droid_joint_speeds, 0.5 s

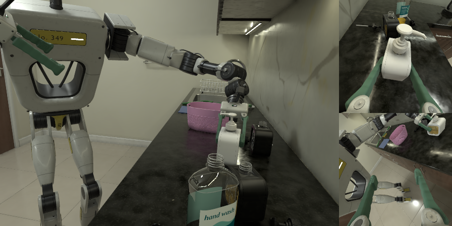R joints 113 41 -64 101 -70 43 -94, 492 -78 351, -32 78 -54, 90 6 -44, 114. L joints 86 55 -59 63 -51 24 -137, 736 423 92, 49 -63 -60, -79 -61 0, 62. Torso joints 463. Camera 1224 -165 366, -80 54 -24, 55 83 3

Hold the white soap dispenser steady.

[0.39, -0.15, -0.44, -0.07, -0.02, -0.11, 1.59, 0.16, -0.32, 0.09, 0.18, 0.82, 0.25, -0.54, 0.48, 0.58, 0.000]
